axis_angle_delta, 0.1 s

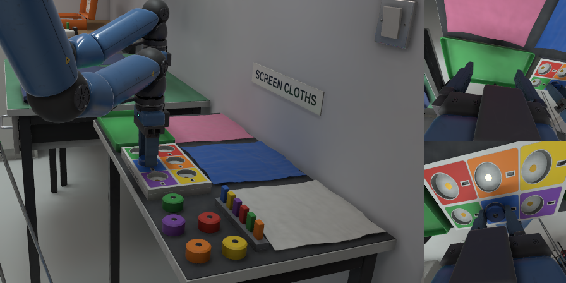R 406 137 42, 0 0 -100, 1 -100 0, 43. L 492 407 130, 0 0 -100, 0 -100 0, 94. Base. Camera 127 -882 472, 38 86 -34, 92 -38 7

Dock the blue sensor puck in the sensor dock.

right position: 0.0 0.0 -0.4; rotation: 0.50 -0.86 0.08 0.1; gripper: 3.7
left position: 0.0 0.0 0.0
base: 0.0 0.0 0.0
